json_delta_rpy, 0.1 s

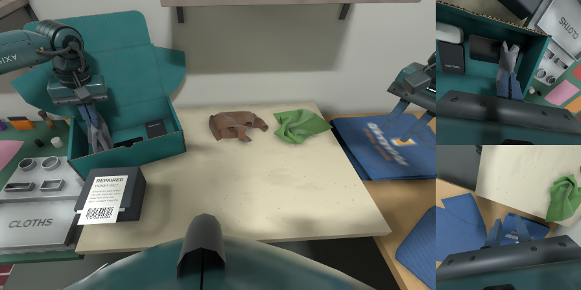R 404 -393 194, 1 1 -100, 83 55 1, 28. L 549 308 121, -4 12 -99, -33 94 12, 3. Base. Head -3 48. Camera 108 -4 499, 67 -4 -74, -5 -100 0

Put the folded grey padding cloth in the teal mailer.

{"left": {"position": {"x": 1.0, "y": -3.9, "z": -3.8}, "rotation": {"roll": 1.3, "pitch": 0.4, "yaw": 0.0}, "grip": 0.01}}
